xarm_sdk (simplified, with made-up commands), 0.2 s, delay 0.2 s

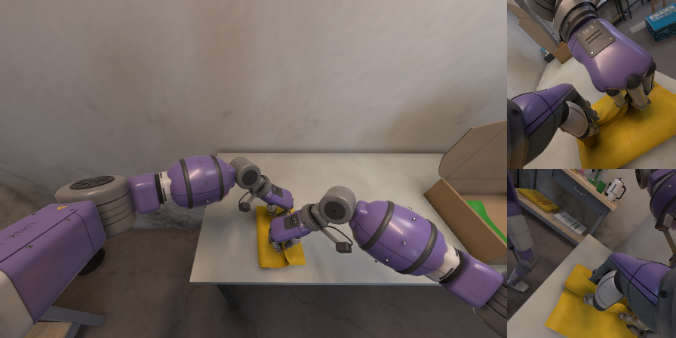R 339 -82 851, 0 0 -100, -1 100 0, 0, tips 16 35 124, 25 51 125, 7 50 126, -10 43 56. L 436 -80 851, 0 0 -100, -1 100 0, 0, tips 16 -36 125, 25 -51 126, 8 -51 126, -10 -43 55. Base. Head 0 46. Camera 133 0 1386, 70 0 -72, 0 -100 0
right.set_servo_cartesian([338.9, -81.6, 850.6, 180.0, 0.1, -179.6])
right.set_gripper_position(0)
right.move_thumb(15.7, 35.4, 124.0)
right.move_index(25.0, 50.7, 125.3)
right.move_middle(6.9, 49.8, 125.7)
right.move_ring(-10.2, 42.8, 55.6)
left.set_servo_cartesian([435.6, -80.4, 850.5, 180.0, 0.0, -179.7])
left.set_gripper_position(0)
left.move_thumb(15.6, -35.9, 125.3)
left.move_index(24.8, -50.9, 125.8)
left.move_middle(8.1, -50.7, 126.0)
left.move_ring(-9.9, -43.0, 55.4)
base.move(0.0, 0.0, 0.0)
head.move(0.0, 45.9)

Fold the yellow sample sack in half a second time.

right.set_servo_cartesian([339.0, -89.4, 850.8, 180.0, 0.1, -179.6])
right.move_thumb(16.4, 51.2, 118.5)
right.move_index(21.8, 41.7, 121.6)
right.move_middle(5.5, 41.1, 120.6)
right.move_ring(-10.1, 42.0, 56.3)
left.set_servo_cartesian([436.5, -87.8, 850.6, 180.0, 0.0, -179.7])
left.move_thumb(17.0, -57.8, 117.4)
left.move_index(21.2, -40.6, 121.5)
left.move_middle(5.6, -40.8, 120.5)
left.move_ring(-9.9, -42.2, 56.2)
base.move(-0.1, 0.0, 0.0)
